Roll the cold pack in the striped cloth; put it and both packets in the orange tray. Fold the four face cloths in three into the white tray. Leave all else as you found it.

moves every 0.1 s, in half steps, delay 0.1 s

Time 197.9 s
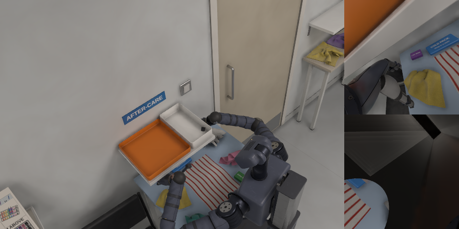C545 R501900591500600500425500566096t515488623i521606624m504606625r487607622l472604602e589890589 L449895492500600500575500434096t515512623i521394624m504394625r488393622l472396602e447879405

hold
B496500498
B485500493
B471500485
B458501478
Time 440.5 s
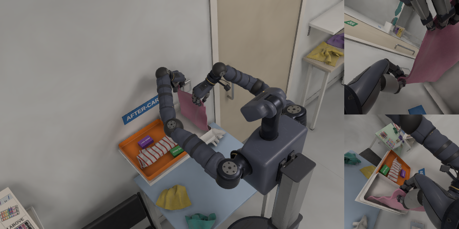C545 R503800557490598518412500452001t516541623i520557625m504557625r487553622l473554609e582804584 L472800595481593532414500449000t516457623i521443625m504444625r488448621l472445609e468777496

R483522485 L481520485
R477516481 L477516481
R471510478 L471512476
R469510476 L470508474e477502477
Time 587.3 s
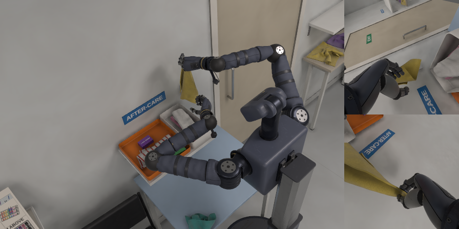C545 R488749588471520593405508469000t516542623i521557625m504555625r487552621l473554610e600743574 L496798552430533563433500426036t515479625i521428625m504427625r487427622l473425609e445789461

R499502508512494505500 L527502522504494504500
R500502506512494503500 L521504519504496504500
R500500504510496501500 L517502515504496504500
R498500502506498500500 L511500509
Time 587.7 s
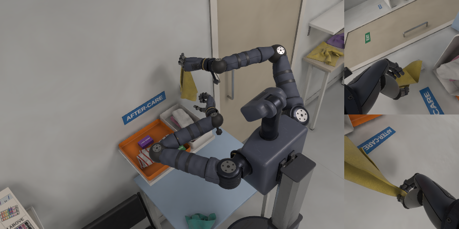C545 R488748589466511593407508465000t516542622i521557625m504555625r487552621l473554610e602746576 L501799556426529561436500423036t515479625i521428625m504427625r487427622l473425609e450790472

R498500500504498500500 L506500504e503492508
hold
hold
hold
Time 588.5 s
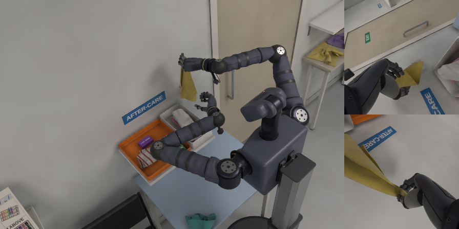C545 R488748590465509593407509464000t516542622i521557625m504555625r487552621l473554610e602746577 L502799557426528561437500423036t515479625i521428625m504427625r487427622l473425609e451789475

hold
hold
hold
hold
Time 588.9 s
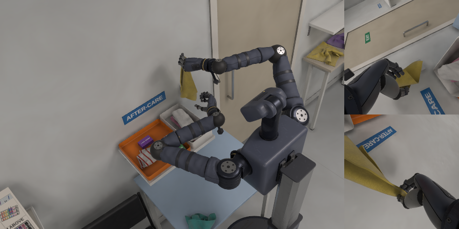C545 R488748590465509593407509464000t516542622i521557625m504555625r487552621l473554610e602746577 L502799557426528561437500423036t515479625i521428625m504427625r487427622l473425609e451789475

hold
hold
hold
hold
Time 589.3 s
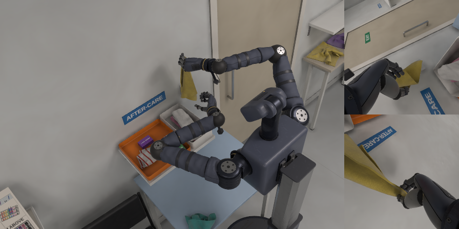C545 R488748590465509593407509464000t516542622i521557625m504555625r487552621l473554610e602746577 L502799557426528561437500423036t515479625i521428625m504427625r487427622l473425609e451789475

hold
hold
hold
hold
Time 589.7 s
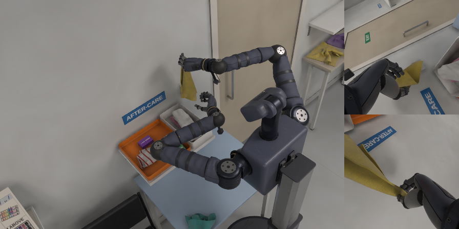C545 R488748590465509593407509464000t516542622i521557625m504555625r487552621l473554610e602746577 L502799557426528561437500423036t515479625i521428625m504427625r487427622l473425609e451789475

hold
hold
hold
hold
L504500504500498500500
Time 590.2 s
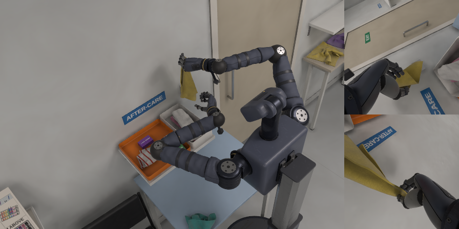C545 R488748590465509593407509464000t516542622i521557625m504555625r487552621l473554610e602746577 L502799557426528561437500423036t515479625i521428625m504427625r487427622l473425609e451789475

L507500508502496500500
L515500515502494502500
L519502521502490504500
L520502527502488504500
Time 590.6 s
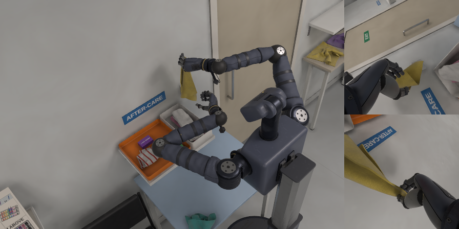C545 R487748589465509593407509464000t516542622i521557625m504555625r487552621l473554610e602746577 L504799560423527558440500420036t515479625i521428625m504427625r487427622l473425609e453789479

L522502529502488504500
L520502529504488504500
L516502529504488504500
L512502529502486504500
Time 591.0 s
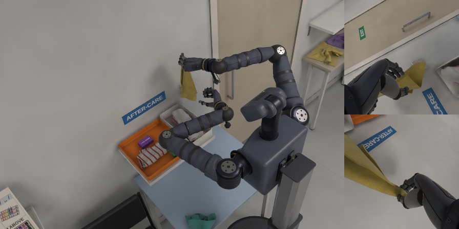C545 R488748590465509593407509464000t516542622i521557625m504555625r487552621l473554610e602746577 L508799566417523551447500415036t515479625i521428625m504427625r487427622l473425609e460789489

L510502527502486504500
L508502525504488504500
L504502524504486504500
L502500526502486504500
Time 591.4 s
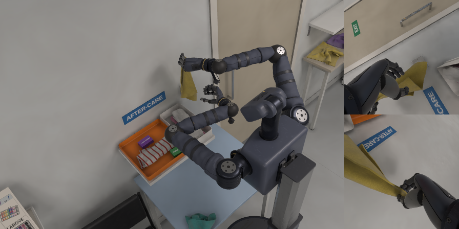C545 R488748590465509593407509464000t516542622i521557625m504555625r487552621l473554610e602746577 L509799572412520543457500410036t515479625i521428625m504427625r487427622l473425609e468789497

L500500526502486504500
L498502526502484506500
L496502526502484506500
L494500526502484506500e529492520
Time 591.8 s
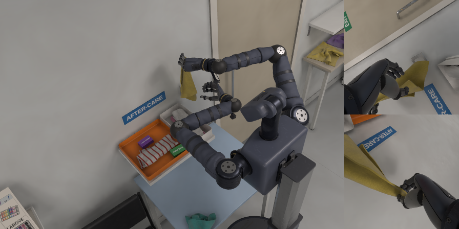C545 R488748590465509593407509464000t516542622i521557625m504555625r487552621l473554610e602746577 L509800577406516532468499405036t515479625i521428625m504427625r487427622l473425609e474789503

L492500526502484506500e527492518
L491502521502488504500e521496513
L491502515502490504500
L493500510502494502500
